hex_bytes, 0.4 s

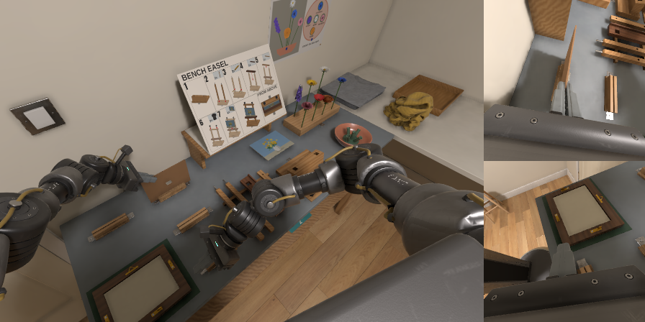R -120 676 217, -65 67 -37, -50 0 87, 0. L -327 658 522, 52 73 44, 64 0 -77, 2. Base. Camera 784, 0 73 68, 100 0 0

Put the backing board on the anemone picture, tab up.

800800800800800800FFF8AD8556E07ED7FD7FFFFF800800800
